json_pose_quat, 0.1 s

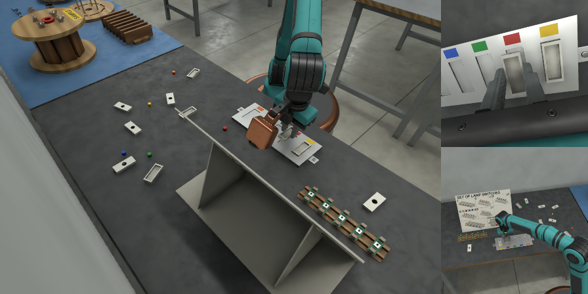R 497 482 48, -12 -11 -99, -15 98 -9, 25. Base. Camera 986 883 636, -35 -57 -74, -84 54 -1
{"arm": {"position": [0.497, 0.482, 0.048], "rotation": [0.066, 0.070, -0.994, 0.052], "gripper": 0.025}, "base": [0.000, 0.000, 0.000]}

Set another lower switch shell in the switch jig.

{"arm": {"position": [0.497, 0.484, 0.039], "rotation": [0.067, 0.071, -0.994, 0.050], "gripper": 0.017}}
